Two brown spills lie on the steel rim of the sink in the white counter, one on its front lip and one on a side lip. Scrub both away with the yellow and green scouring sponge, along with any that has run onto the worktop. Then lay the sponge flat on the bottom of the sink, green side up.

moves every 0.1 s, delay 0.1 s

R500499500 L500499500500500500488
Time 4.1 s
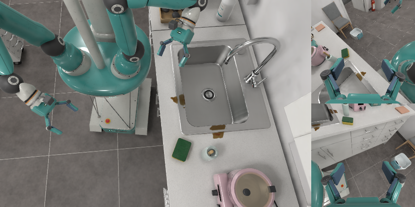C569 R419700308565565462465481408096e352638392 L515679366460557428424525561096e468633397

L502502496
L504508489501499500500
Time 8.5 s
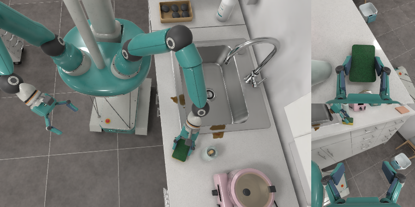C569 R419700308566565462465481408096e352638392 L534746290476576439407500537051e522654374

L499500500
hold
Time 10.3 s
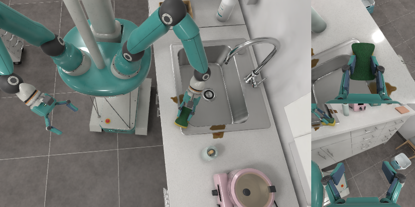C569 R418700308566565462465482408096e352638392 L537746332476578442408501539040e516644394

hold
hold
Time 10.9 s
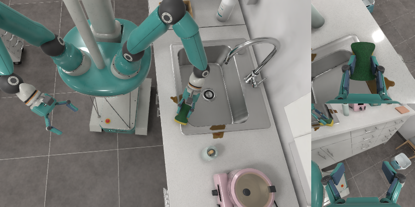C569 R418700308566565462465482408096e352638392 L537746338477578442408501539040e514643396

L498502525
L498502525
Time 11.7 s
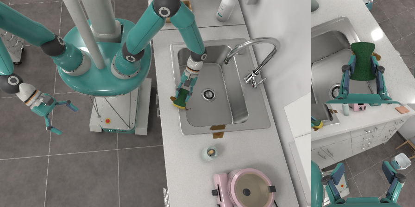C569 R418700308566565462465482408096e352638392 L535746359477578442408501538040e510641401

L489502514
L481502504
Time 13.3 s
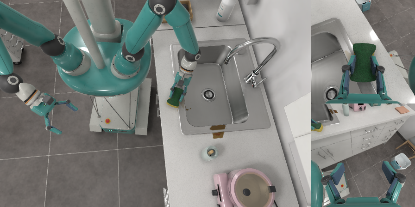C569 R418699308566565462465481408096e352638392 L530746354476579444408500539040e508640401

L519502470
L518502474
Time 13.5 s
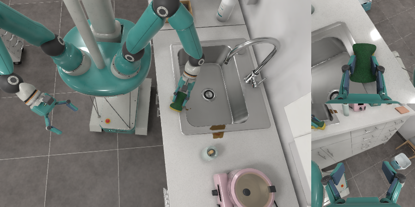C569 R418699308566565462465481408096e352638392 L534746348475579444408499539040e511642399

L511502500
L503502528
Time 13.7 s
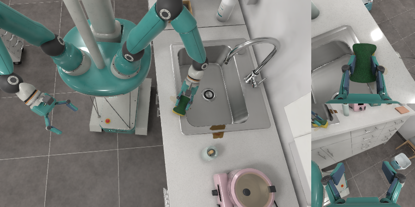C569 R418700308566565462465482408096e352638392 L536746346475579444408499539040e513642398

L499502543
L497500543
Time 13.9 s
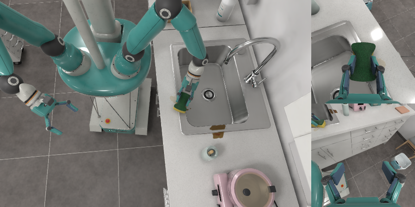C569 R418700308566565462465482408096e352638392 L536746355476579443408500539040e511641400

L499492523
L502484498501498500500
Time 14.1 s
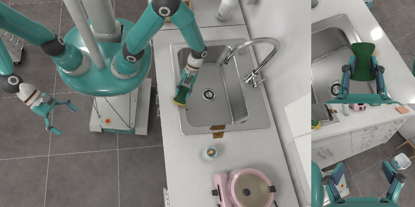C569 R419700308566565462465481408096e352638392 L536745361476579443408500539040e508640401

L507481477500495500500
L511483464499492500500
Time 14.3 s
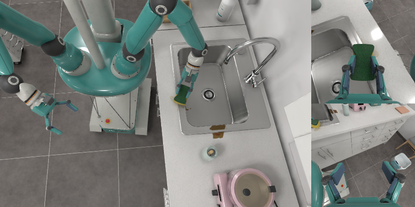C569 R418700308566565462465481408096e352638392 L537741357479579442406500535039e506639402

L513489456499489501500
L515495451498487501500
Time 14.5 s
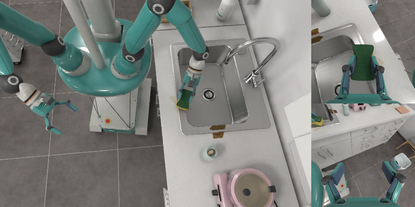C569 R418699308566565462465481408096e352638392 L540739347483578440404500528039e506639401

L515498449497486500500
L515499450497485500500
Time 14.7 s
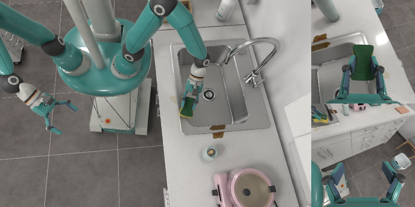C569 R419700308565565462465481408096e352638392 L543739336489577438402500518039e509640399

L515499450498485500500
L515501451498486500500
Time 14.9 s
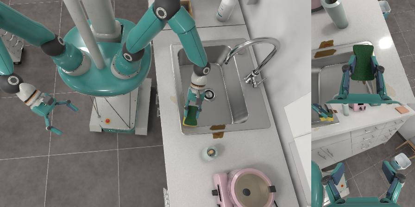C569 R418700308565565462465481408096e352638392 L547739326495577436400500507039e512642396

L513508458498489500500
L510515467498492500500
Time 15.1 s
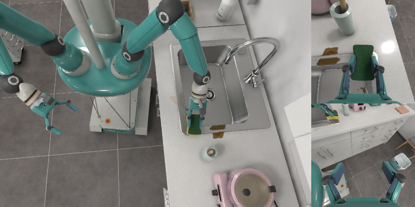C569 R418700308565565462465481408096e352638392 L549740318500576435400500500039e514643394

L507517478498495500500
L505515488
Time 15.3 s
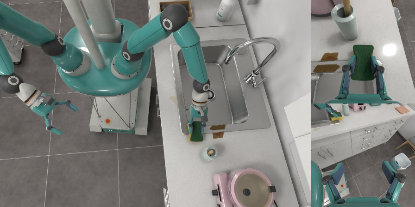C569 R419700308565565462465481408096e352638392 L551744311503575434400500495040e519647387

L503510496
L502506498
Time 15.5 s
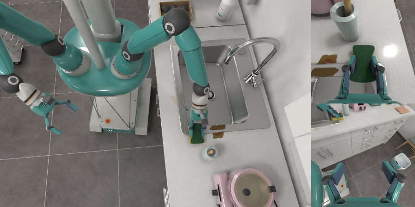C569 R418699308566565462465481408096e352638392 L552746310503575433400500495040e520649386

hold
hold
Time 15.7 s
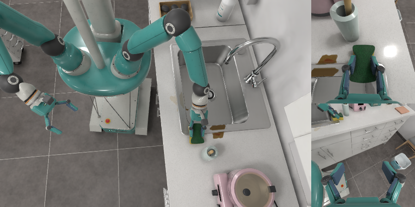C569 R418700308566565462465481408096e352638392 L552746310503574433400500495040e520649386

L513503501501496500500
L525503503501493500500
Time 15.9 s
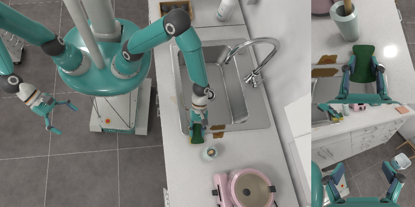C569 R418700308566565462465481408096e352638392 L553746310505575434400500493040e520649386

L532504504501492500500
L532503504501492500500
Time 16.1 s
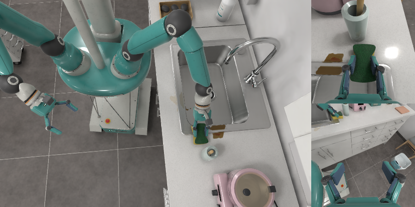C569 R418700308566565462465482408096e352638392 L558746310507575434401499488040e521649386

L532503505501492499500
L532503505501492499500
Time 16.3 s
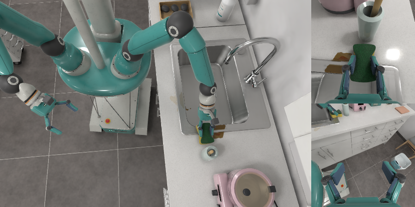C569 R418700308566565462465481408096e352638392 L566746311512575435402499482040e523651385

L532503506500492499500
L532503506500493500500
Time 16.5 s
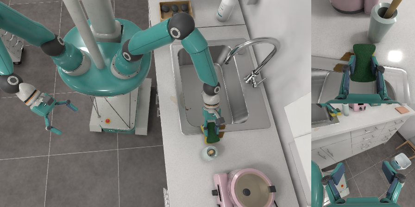C569 R418700308566565462465482408096e352638392 L572746312516574435403500476040e525652385

L532503506501493500500
L532503505501493499500
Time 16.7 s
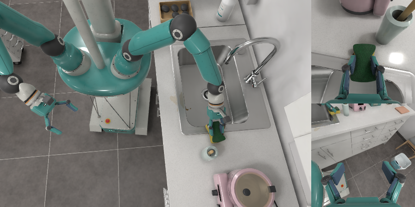C569 R418700308566565462465481408096e352638392 L578746314518575436404499472040e527654385

L532503505501493499500
L527503505501494500500
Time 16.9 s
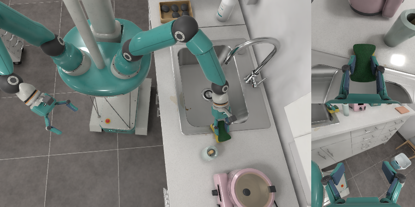C569 R418700308566565462465482408096e352638392 L583746314521575437405499468040e528655385

L503504499501500500500
L477504493501506499500
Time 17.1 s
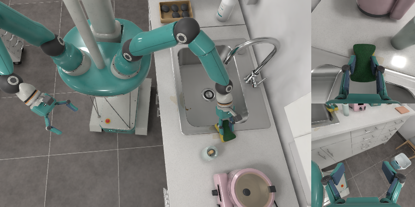C569 R419700308566565462465481408096e352638392 L586746314522575437406499466040e529656384

L462503491501509499500
L462503492501509500500
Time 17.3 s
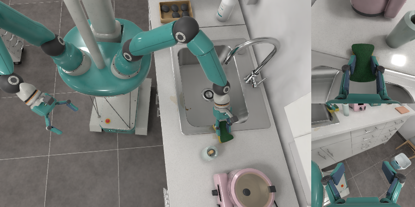C569 R418700308565565462465481408096e352638392 L579746312519575436404501472040e527654384

L489503496500503501500
L518504499500497501500
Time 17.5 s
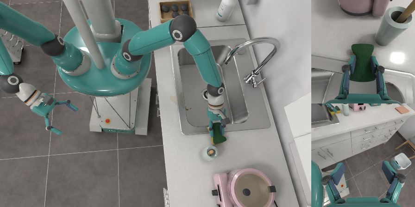C569 R418700308566565462465481408096e352638392 L575746311517574436403501475040e526654384

L533504501501494501500
L533504503501494501500
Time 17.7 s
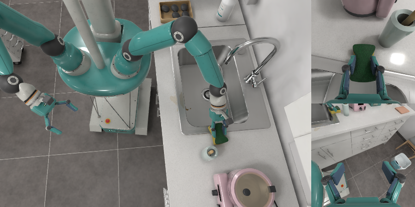C569 R418700308566565462465481408096e352638392 L582746311519575436404500471040e528656383

L509503503500498500500
L481503501500503500500
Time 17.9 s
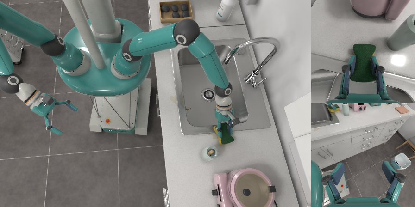C569 R418700308566565462465482408096e352638392 L585746312520575437405500469040e529657383

L466503500501506500500
L462503500501508500500
